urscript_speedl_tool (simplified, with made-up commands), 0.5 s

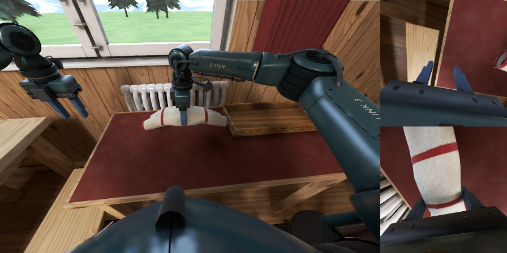R -23 320 398, 0 100 0, -1 0 -100, 79. L -385 265 333, -1 100 0, 100 1 8, 50. Base. Head -6 44. Camera 427, 0 69 72, 100 0 0

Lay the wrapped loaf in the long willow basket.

right: speedl(in_tool([0.240, -0.038, 0.001, 0.01, 0.00, -0.05]), a=5)
right: rq_move(75)
left: speedl(in_tool([0.000, 0.000, 0.000, 0.00, 0.00, 0.00]), a=5)
left: rq_move(140)
set_base([0.000, 0.000, 0.000])
set_head([0.00, 0.00])
